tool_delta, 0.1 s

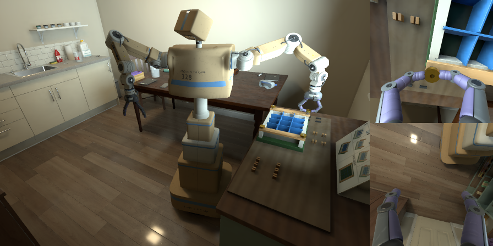R -358 565 1136, 0 100 0, 96 0 -29, 126, tips 0 -74 146, 0 74 147. L 750 607 1127, 0 100 0, -94 0 34, 22, tips 0 21 129, 0 -17 129. Base. Camera 713, -3 49 87, 100 6 0

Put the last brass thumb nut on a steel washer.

R500500500500500500500 L500500502500500500485t500488494i500518491 B500500500
